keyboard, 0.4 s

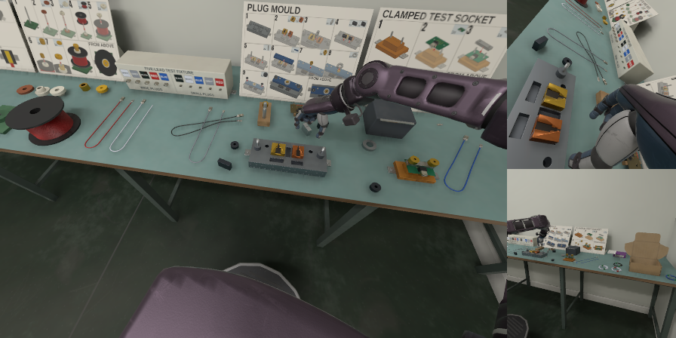R 154 398 395, 0 100 -1, -83 0 55, 34, tips 12 8 105, 13 71 105, 5 36 63, -8 34 56, -18 33 50. Base. Camera 499, 0 83 55, 100 0 0

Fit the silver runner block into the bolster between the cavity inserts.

> d14 f16 w61 e22
